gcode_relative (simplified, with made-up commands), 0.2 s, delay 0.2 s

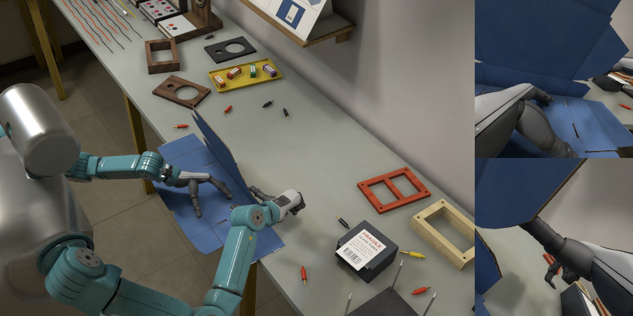R 708 -235 857, 47 -4 -88, 88 14 46, 11, tips 124 16 30, 21 42 118, 5 40 64. L 547 -46 808, 9 -82 -56, -98 -16 7, 96, tips 15 12 123, 21 -106 124, 4 -107 125. Base. Camera 96 -887 1969, 38 59 -71, 84 -54 -1

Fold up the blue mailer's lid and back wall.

T1 G91 G1 X14.0 Y-34.9 Z-12.5 A1.0 B2.8 C-4.7 S0.0
T1 M100 (thumb) -1.6 7.3 10.7
T2 G91 G1 X0.0 Y0.0 Z3.1 A-0.2 B-0.1 C0.7 S96.0
